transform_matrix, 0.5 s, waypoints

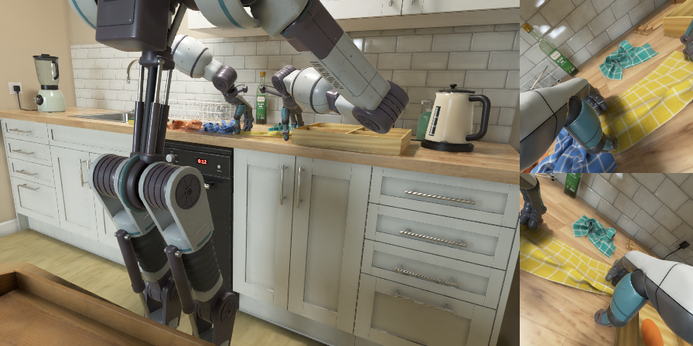R 652 -64 930, 0 -1 -100, 100 -1 0, 71, tips 21 15 153, 29 107 152, 6 106 153. L 675 185 931, 1 1 -100, -100 0 -1, 62, tips 22 -18 153, 29 -104 154, 6 -98 154. Base. Camera -654 -606 1128, 86 45 -25, 47 -88 3
right matrix: 0.011 1.000 0.003 0.652 1.000 -0.011 -0.007 -0.064 -0.007 0.003 -1.000 0.930; gripper: 0.071; thumb: 0.021 0.015 0.153; index: 0.029 0.107 0.152; middle: 0.006 0.106 0.153
left matrix: -0.001 -1.000 0.011 0.675 -1.000 0.001 0.012 0.185 -0.012 -0.011 -1.000 0.931; gripper: 0.062; thumb: 0.022 -0.018 0.153; index: 0.029 -0.104 0.154; middle: 0.006 -0.098 0.154
base: 0.000 0.000 0.000

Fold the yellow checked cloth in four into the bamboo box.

right matrix: 0.012 1.000 -0.003 0.661 1.000 -0.012 -0.008 -0.064 -0.008 -0.002 -1.000 0.928; gripper: 0.057; thumb: 0.022 0.020 0.153; index: 0.030 0.096 0.155; middle: 0.005 0.101 0.154
left matrix: 0.001 -1.000 0.008 0.684 -1.000 -0.001 0.013 0.185 -0.013 -0.008 -1.000 0.929; gripper: 0.014; thumb: 0.023 -0.052 0.147; index: 0.030 -0.082 0.153; middle: 0.006 -0.088 0.153
